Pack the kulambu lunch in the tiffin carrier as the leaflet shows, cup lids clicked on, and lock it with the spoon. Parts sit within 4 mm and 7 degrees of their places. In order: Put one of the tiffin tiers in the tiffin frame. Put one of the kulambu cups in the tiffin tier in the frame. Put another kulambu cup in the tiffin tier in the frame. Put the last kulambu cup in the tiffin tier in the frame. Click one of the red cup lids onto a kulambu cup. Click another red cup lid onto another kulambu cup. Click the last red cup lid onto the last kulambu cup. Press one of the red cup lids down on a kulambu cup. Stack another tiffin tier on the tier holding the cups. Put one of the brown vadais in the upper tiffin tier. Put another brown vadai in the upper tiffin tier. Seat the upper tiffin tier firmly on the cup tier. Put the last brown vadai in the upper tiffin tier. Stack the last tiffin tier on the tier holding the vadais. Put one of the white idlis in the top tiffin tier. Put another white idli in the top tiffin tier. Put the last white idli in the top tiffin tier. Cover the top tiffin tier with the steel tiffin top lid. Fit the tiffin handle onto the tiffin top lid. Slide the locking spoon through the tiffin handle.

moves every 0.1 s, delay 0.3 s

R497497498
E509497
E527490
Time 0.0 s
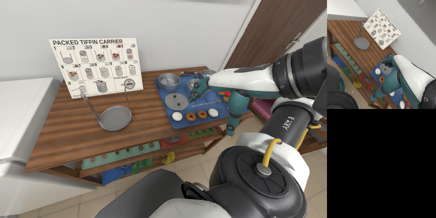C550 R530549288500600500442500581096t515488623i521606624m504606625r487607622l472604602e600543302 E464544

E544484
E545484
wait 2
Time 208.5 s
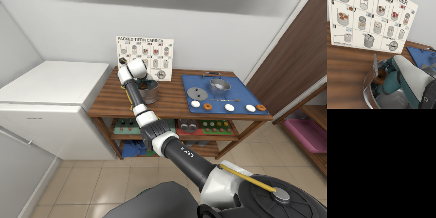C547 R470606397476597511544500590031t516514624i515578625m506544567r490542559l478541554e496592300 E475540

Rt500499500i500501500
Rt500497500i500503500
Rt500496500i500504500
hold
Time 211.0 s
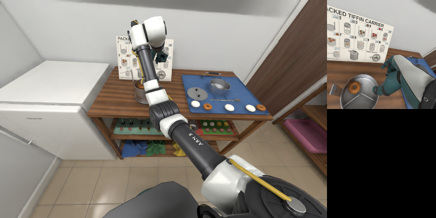C547 R493569398476596512544500590041t515508625i515585625m506543574r490540565l478539560e505577313 E475540

R554501496497501494500
R554503495496501493500
R554505495496501492500
R554507495496501491500
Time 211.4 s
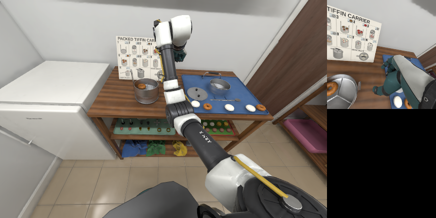C547 R516568397479597510544500590041t515508625i515585625m506543574r490540566l478539560e520581317 E475540

R553508495495501491500
R552508494495501491500
R552509494495501490500
R553510494495500489500
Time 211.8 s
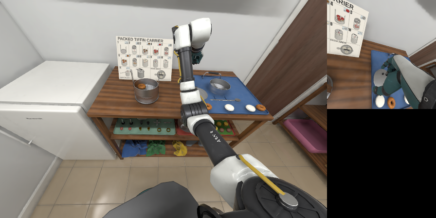C547 R536570395488599506545500589041t515508625i515585625m506543574r490540566l478539560e536583318 E475540

R552510493495500489500
R552511492495501489500
R551511492495501490500
R552512492495501490500
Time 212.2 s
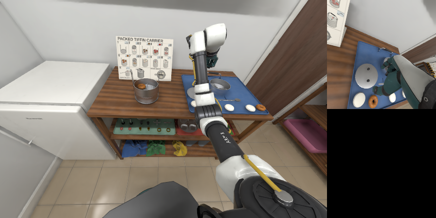C547 R562575393504600497546501589041t515508625i515585625m506543574r490540566l478539560e550584317 E475540

R552513491495501490500
R552513491496501490500
R551513490496501490500
R551513489496501491500
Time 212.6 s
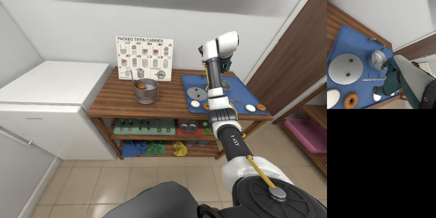C547 R585581390518598489547501588041t515508625i515585625m506543574r490540566l478539560e564585313 E475540

R551514489496500492500
R552514489497500493500
R552514488498501494500
R552513487498501495500
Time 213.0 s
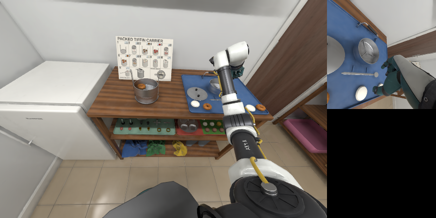C547 R607587386531593482548501588041t515508625i515585625m506543574r490540566l478539560e578585306 E475540

R551514487
R552514486
R551514485
R551513484
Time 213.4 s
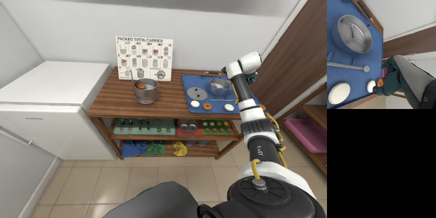C547 R629594381539589478549500587041t515508625i515585625m506543574r490540566l478539560e592582297 E475540

R547513485
R541511486
R531509488
R522506490
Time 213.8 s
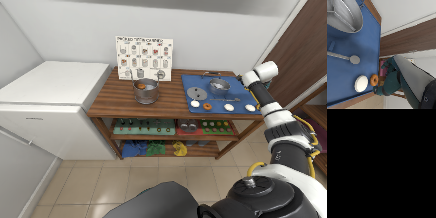C547 R651601376540589477549501587041t515508625i515585625m506543574r490540566l479539560e605572287 E475540

R511502493
R502500495
hold
hold
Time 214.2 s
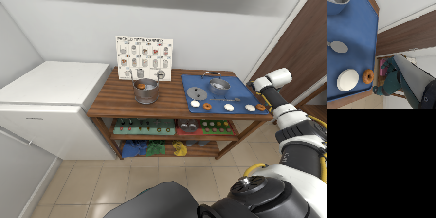C547 R666606372539589477549500587041t515508625i515585625m506543574r490540566l478539560e608568285 E475540

hold
hold
R498507497
R498516497
R498522497
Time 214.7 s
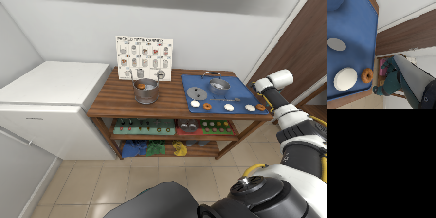C547 R667606371540589477549500587041t515508625i515585625m506543574r490540566l478539560e608568284 E475540

R499519496
R498516496
R498513496
R499509497
